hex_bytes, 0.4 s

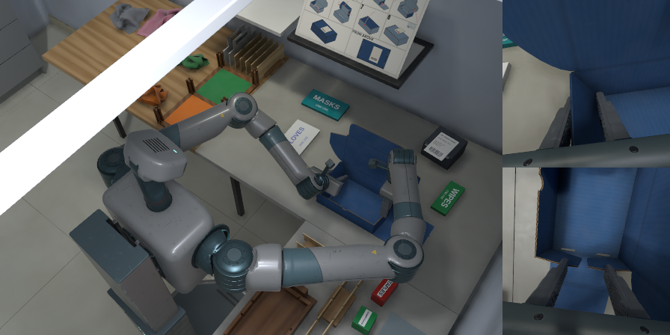R 345 1512 903, -2 100 -1, 62 2 79, 62. L 197 1566 1077, 47 65 59, 78 0 -62, 36. Base. Camera 1598, -7 81 58, 100 8 0

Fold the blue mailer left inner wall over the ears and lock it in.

8008008008008008007D28267BE7E57F38027FBD63800800800
